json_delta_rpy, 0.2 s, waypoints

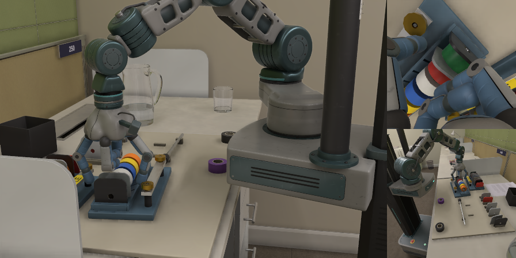R 379 269 85, 0 -1 -100, 92 40 0, 93, tips 0 -58 157, -17 0 123, 0 54 157, 22 0 94. Base. Camera -241 1024 480, 47 -84 -29, -87 -48 -1

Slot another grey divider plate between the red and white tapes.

{"arm": {"position": {"x": -0.3, "y": 0.0, "z": 0.1}, "rotation": {"roll": 0.5, "pitch": 0.0, "yaw": 0.0}, "grip": 0.48, "thumb": {"thumb_x": 0.0, "thumb_y": 12.6, "thumb_z": -0.2}, "index": {"index_x": -7.2, "index_y": 0.0, "index_z": -12.1}, "middle": {"middle_x": 0.0, "middle_y": -3.6, "middle_z": 0.0}, "ring": {"ring_x": 0.7, "ring_y": 0.0, "ring_z": 4.0}}}
